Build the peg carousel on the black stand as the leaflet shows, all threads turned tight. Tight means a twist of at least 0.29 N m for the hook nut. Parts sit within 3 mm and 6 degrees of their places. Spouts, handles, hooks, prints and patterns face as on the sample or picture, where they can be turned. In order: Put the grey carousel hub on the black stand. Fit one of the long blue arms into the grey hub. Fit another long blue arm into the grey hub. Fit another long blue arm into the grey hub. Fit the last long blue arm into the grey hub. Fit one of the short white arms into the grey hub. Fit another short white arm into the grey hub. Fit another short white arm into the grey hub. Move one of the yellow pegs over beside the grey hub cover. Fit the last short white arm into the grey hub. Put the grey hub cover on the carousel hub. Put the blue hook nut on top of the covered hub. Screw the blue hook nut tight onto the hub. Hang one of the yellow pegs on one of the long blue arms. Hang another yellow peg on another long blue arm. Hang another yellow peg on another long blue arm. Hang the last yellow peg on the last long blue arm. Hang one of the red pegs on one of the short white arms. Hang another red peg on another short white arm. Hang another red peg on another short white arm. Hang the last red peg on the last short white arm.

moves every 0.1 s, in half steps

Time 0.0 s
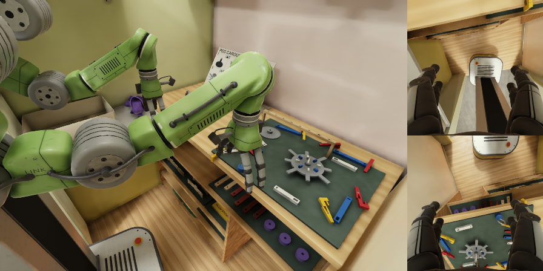C537 R524598345500600500456500590126t518426647i518574647m482574647r482426647e457558315 L455598413500600500544500410126t518574647i518426647m482426647r482574647e386562391

R498498499 L498500499
B501499503
B504497510
B508494520
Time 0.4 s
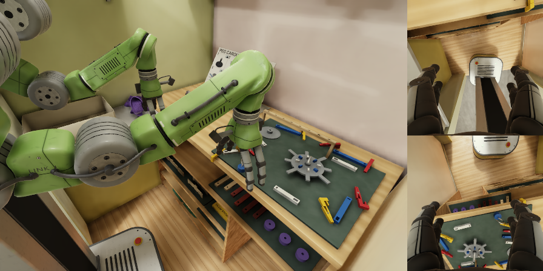C537 R525598348500600500454500589126t518426647i518574647m482574647r482426647e459557315 L455598413500600500546500411126t518574647i518426647m482426647r482574647e386562391

B513491530
B517488540
B520486548
B524484556
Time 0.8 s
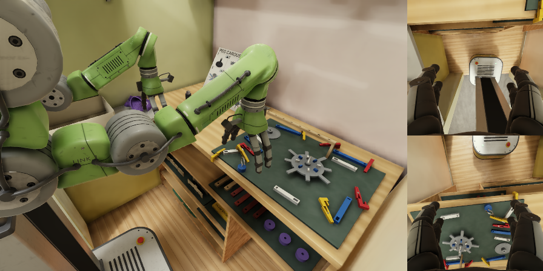C537 R533598364500600500443500582126t518426647i518574647m482574647r482426647e469557322 L454598420500600500557500418126t518574647i518426647m482426647r482574647e389562389

B527482563
B529481569
B531480573
B532479576
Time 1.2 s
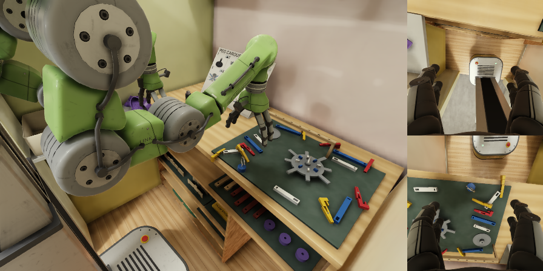C537 R540598392500600500427500568126t518426647i518574647m482574647r482426647e486557337 L451598430500600500573500432126t518574647i518426647m482426647r482574647e394562386

B533478579
B534478580
L497498499 B534479579
B533479576
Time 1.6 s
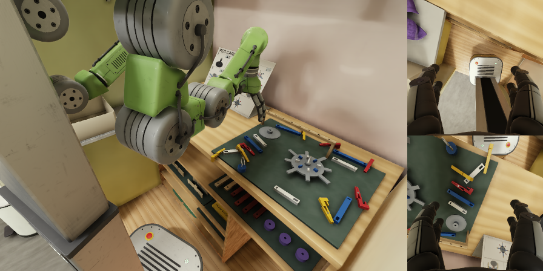C537 R540598425500600500412500548126t518426647i518574647m482574647r482426647e501557359 L445598440500600500588500452126t518574647i518426647m482426647r482574647e400562383

B531479574
B529481569
B527483564
B524484557
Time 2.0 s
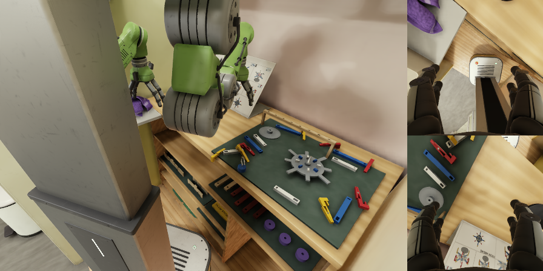C537 R534598452500600500404500529126t518426647i518574647m482574647r482426647e510557380 L438598448500600500596500471126t518574647i518426647m482426647r482574647e405562383

B520486549
B517488541
B513490532
B509493522
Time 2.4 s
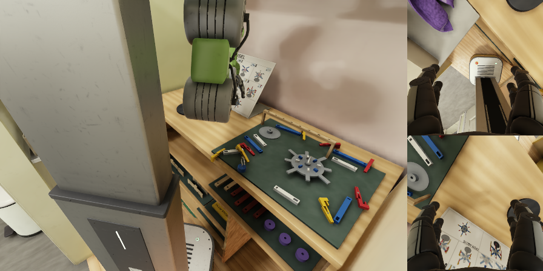C537 R529598467500600500402500518126t518426647i518574647m482574647r482426647e513557394 L434598451500600500598500482126t518574647i518426647m482426647r482574647e409562383

R498498496 B505497512
hold
hold
hold
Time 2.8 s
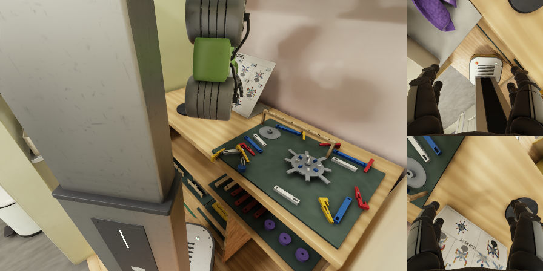C537 R528598468500600500401500517126t518426647i518574647m482574647r482426647e513558396 L433598451500600500599500483126t518574647i518426647m482426647r482574647e410562383

hold
hold
E499500
E485503
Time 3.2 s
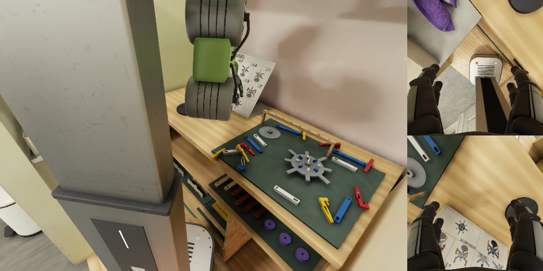C537 R528598468500600500401500517126t518426647i518574647m482574647r482426647e513558396 L433598452500600500599500483126t518574647i518426647m482426647r482574647e410562383

E457508
E423515
E393520
E375524
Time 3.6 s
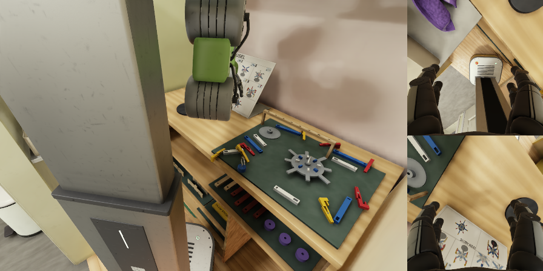C537 R528598468500600500401500517126t518426647i518574647m482574647r482426647e513558396 L433598451500600500599500483126t518574647i518426647m482426647r482574647e410562383

E373524
E386521
E415516
E451509
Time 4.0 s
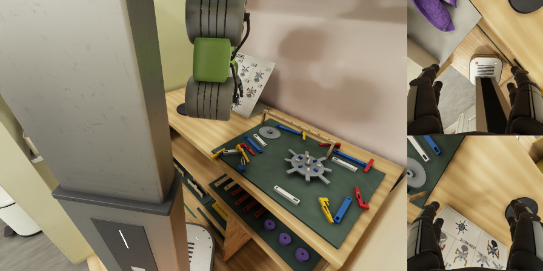C537 R528598468500600500401500517126t518426647i518574647m482574647r482426647e513558396 L433598451500600500599500483126t518574647i518426647m482426647r482574647e410562383

hold
hold
hold
hold
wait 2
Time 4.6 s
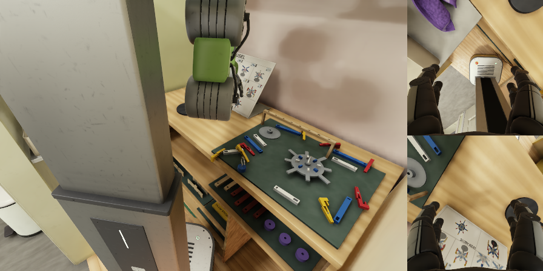C537 R528598468500600500401500517126t518426647i518574647m482574647r482426647e513558396 L433598451500600500599500483126t518574647i518426647m482426647r482574647e410562383

R519500495t500501500i500499500m500499500r500501500 L500500497500494500500t500496500i500504500m500504500r500496500
R543502491t500505502i500492503m500492503r500508503 L500500497500488500500t500490500i500510500m500510500r500490500
R572504484500502500500t500501500i500499500m500499500r500501500 L501498498500476500500t500488500i500512500m500512500r500488500
R597506472 L503498500500466500500t500490500i500511500m500511500r500489500
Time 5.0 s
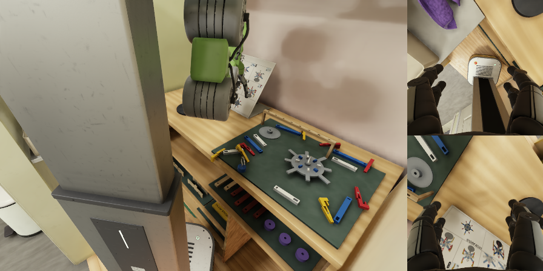C537 R537599466500600500402500517124t518429648i518570648m482570648r482430648e516558396 L433598451500600500600500493114t518565647i518435647m482435647r482565647e410562383

R612508459500504500500 L503500500500456500500t500493500i500511500m500511500r500489500
R617508447501506498500e533508488 L501502498500448500500t500494500i500511500m500511500r500489500
R615508436501508498500e531508484 L501502498502438501500t500495500i500511500m500511500r500489500
R609508428500508497500e529504480 L501500498502432501500t500494500i500511500m500511500r500489500
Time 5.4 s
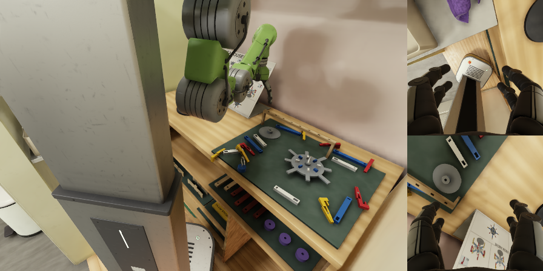C537 R562601456499600500402499521126t518427647i518572647m482572647r482428647e523559393 L433598452500600500595500532093t518556647i518448647m482448647r482552647e410564384

R602508421500508497500e526500477 L501500498500428500500t500493500i500511500m500511500r500489500
R597508414498508499500e526502477 L503502500500422500500t500492500i500511500m500511500r500489500
R592510407498506499500 L503502500501420498500t500492500i500512500m500512500r500488500
R586510402500506497500 L502502501501418498500t500491500i500512500m500512500r500488500
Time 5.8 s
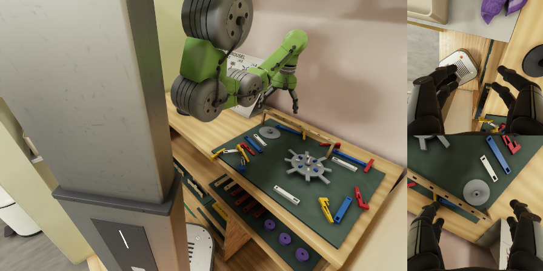C537 R584603438499600500404499527126t518427647i518572647m482572647r482428647e529559387 L434599452500600500562500579071t518548647i518460647m482460647r482540647e410564384

R575512394500508497500 L502502501500416500500t500491500i500512500m500512500r500488500
R562512388498508499500 L503504500500416500500t500491500i500505500m500505500r500495500
R538514379498508499500 L503502500500418500500t500489500i500505500m500505500r500495500
R517516373498508499500 L501502498501422498500t500488500i500503500m500503500r500497500
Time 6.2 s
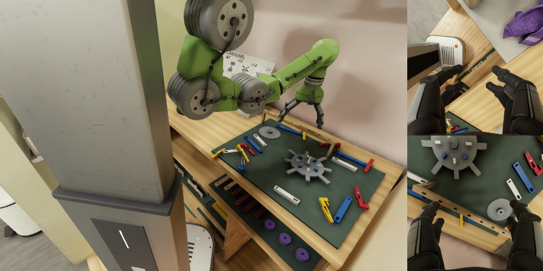C537 R598606413499600501405499532126t518427647i518572647m482572647r482428647e530560380 L435599452500600500503500600051t518536647i518470647m482470647r482530647e410565385

R502526370498508499500 L500502500501426496500t500496499i500509498m500509498r500491498
R494534377498506499500 L500502500501430496500t500485496i500525492m500525492r500475492
R491544396498504499500 L500502500501438496500t500498500i500502500m500502500r500498500
R493552420498504499500 L502502501504444495500t500488498i500511497m500511497r500489497
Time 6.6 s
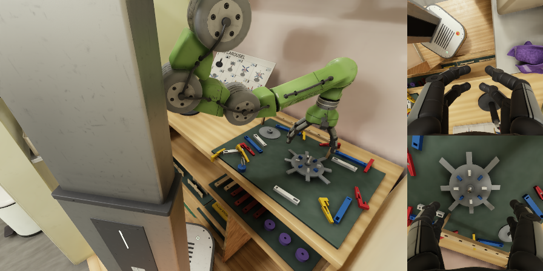C537 R598613387500600501407499536126t518427647i518572647m482572647r482428647e524564372 L436600452502600502452500588021t518523645i518486643m482486643r482514643e410567385

R496548451 L503502500504454495500t500504502i500487504m500487504r500513504
R497540475e494508498 L503502500504464495500e496510492
R499528489 L500502500504476495500
R497518495 L500502500504486495500
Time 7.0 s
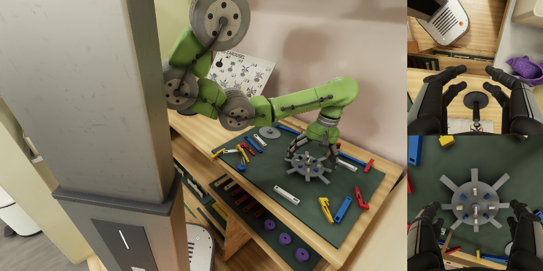C537 R597623380500600501407500537126t518427647i518572647m482572647r482428647e521567370 L436600453505600506430499571035t518526647i518475647m482475647r482525647e410570383

R497508497 L500502500504492495500i500498500m500498500r500502500e498506493
L498500499504498495500
Re504514501 L498500499
Re503516500 L498500499501500498500e500500500
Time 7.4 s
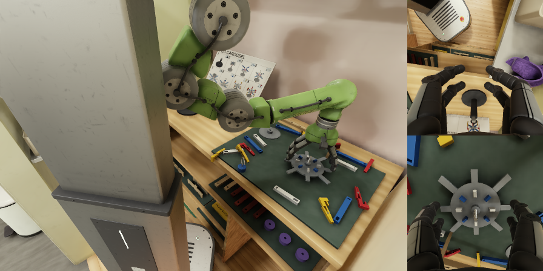C537 R597624380500600500407500538126t518427647i518572647m482572647r482428647e521568370 L437601453507599508427500569038t518527647i518473647m482473647r482527647e409571382

Le497494495
hold
hold
hold
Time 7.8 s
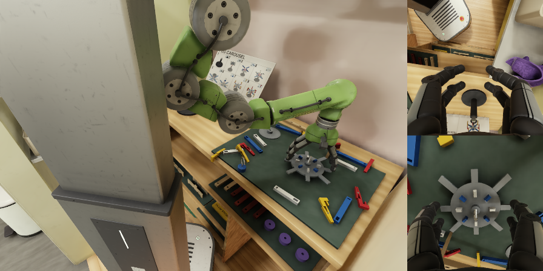C537 R597624380500600500407500538126t518427647i518572647m482572647r482428647e521569370 L437601453508599509427500569038t518527647i518473647m482473647r482527647e409571381

hold
hold
hold
R497498497
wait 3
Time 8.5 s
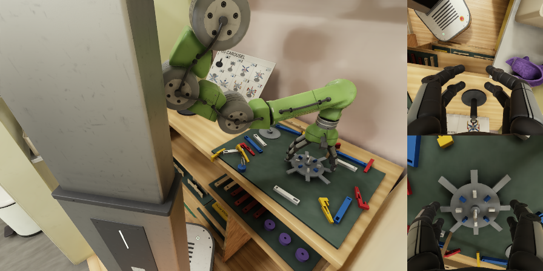C537 R597624380500600500407500538126t518427647i518572647m482572647r482428647e521569370 L437601453508599509427500569038t518527647i518473647m482473647r482527647e409571382

R499514502499500502500
R499530502
R500530500
R498522499
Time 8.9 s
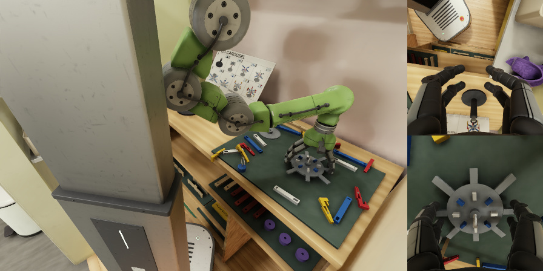C537 R597629380499600500407499538126t518427647i518572647m482572647r482428647e521571370 L437601453508599509427500569038t518527647i518473647m482473647r482527647e409571382

R498512499
R498504499
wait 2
Rt500503500i500498500m500498500r500502500
Rt500508500i500492500m500492500r500508500
